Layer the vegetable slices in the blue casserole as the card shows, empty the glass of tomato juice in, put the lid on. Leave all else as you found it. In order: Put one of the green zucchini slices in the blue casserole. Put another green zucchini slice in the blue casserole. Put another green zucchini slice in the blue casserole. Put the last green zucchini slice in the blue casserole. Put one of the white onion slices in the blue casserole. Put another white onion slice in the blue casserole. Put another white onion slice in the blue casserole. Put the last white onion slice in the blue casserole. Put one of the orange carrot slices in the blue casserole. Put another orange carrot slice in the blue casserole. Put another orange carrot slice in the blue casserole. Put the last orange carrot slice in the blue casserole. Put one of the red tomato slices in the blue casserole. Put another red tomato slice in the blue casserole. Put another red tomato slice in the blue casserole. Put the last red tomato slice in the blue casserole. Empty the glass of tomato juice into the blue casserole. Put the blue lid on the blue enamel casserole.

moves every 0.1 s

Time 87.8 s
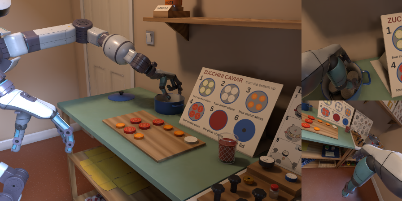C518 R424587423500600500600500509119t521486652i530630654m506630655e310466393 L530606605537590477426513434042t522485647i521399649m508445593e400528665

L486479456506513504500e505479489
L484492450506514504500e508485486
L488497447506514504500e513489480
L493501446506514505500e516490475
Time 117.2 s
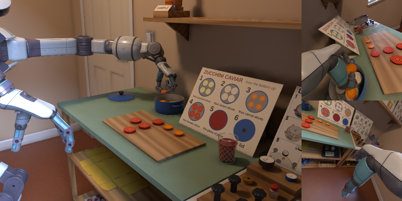C518 R425586423500600500600500509119t521486652i530630654m506630655e310465393 L519606608490598481429506570022t524471633i525413635m509446585e399550667

L502514506
L501505501
L500501499
hold
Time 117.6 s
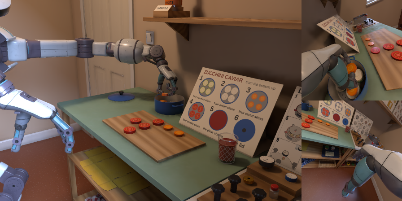C518 R424587423500600500600500509119t521486652i530630654m506630655e310465393 L520610609489598481429506571022t524471633i525413635m509446585e400553666

hold
hold
L500509500
L500519499500500499500
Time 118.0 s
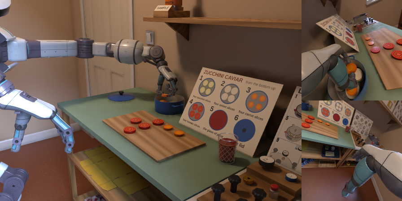C518 R424587422500600500600500509119t521486652i530630654m506630655e310465393 L519613609489598481429505571022t524471633i525413635m509446585e400553666

L499527498
L499528497e499511499
L498522497
L498514497
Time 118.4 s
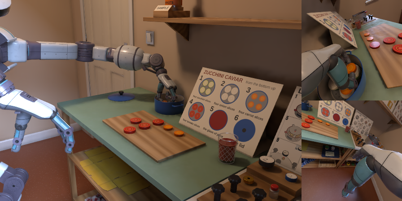C518 R425587423500600500600500509119t521486652i530630654m506630655e310465393 L519623608490598481429506571022t524471633i525413635m509446585e400558665

hold
L499502500
hold
hold
L500499500
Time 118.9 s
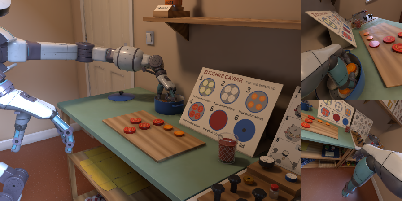C518 R424587423500600500600500509119t521486652i530630654m506630655e310465393 L519624608490598481429506571022t524471633i525413635m509446585e400559666

L500498500t500500501i500500501m500500502
L500496500t499505503i499496503m500500505
L500495500t498508505i498493505m500500507
L501494500i498493504m500500506
